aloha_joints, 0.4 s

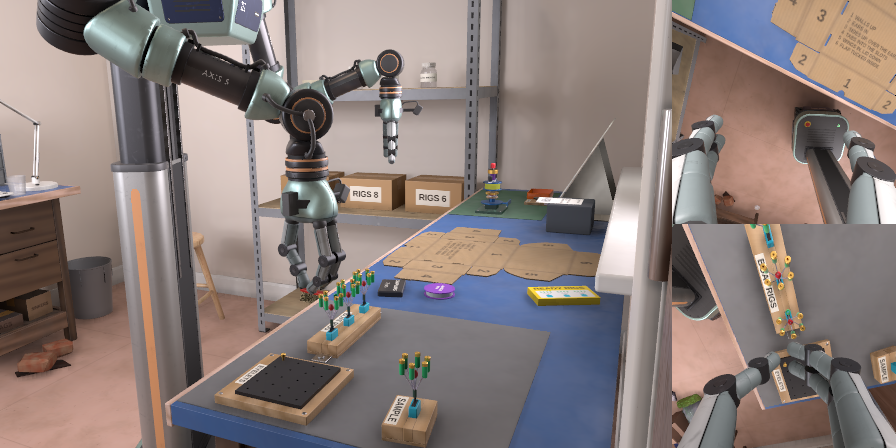R joints -32 59 104 52 -66 48, 285 -472 119, -1 0 -100, 82 -57 -1, 8, tips 0 -13 146, 12 11 147, -12 12 147. L joints 3 18 109 19 -111 96, 420 312 209, 0 0 -100, 0 -100 0, 126, tips 0 75 145, 12 -74 147, -12 -74 147. Torso joints 830. Base. Camera 383 -1301 389, -7 97 -22, 100 6 -3
[0.051, 0.315, 1.911, 0.340, -1.945, 1.682, 1.00, 0.000, 0.075, 0.145, 0.012, -0.074, 0.147, -0.012, -0.074, 0.147, -0.561, 1.023, 1.815, 0.915, -1.155, 0.831, 0.06, 0.000, -0.013, 0.146, 0.012, 0.011, 0.147, -0.012, 0.012, 0.147, 0.830, 0.000, 0.000, 0.000]

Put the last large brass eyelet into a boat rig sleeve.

[0.051, 0.315, 1.912, 0.339, -1.945, 1.682, 1.00, 0.000, 0.075, 0.145, 0.012, -0.074, 0.147, -0.012, -0.074, 0.147, -0.622, 1.056, 1.708, 0.977, -1.023, 1.019, 0.06, 0.000, -0.013, 0.146, 0.012, 0.012, 0.147, -0.012, 0.012, 0.147, 0.830, 0.000, 0.000, 0.000]
